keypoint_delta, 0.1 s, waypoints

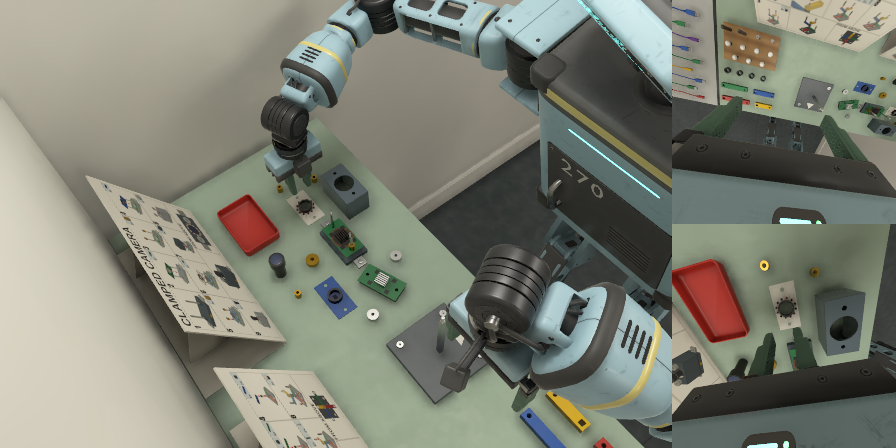R -182 1099 842, -1 100 0, 81 1 58, 26. L 120 803 305, 0 100 0, -58 0 81, 110. Base. Camera 1208, -8 83 55, 100 9 0

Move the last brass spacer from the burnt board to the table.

R559480430502500500502500500 L500500500500499500500500500 B500500500
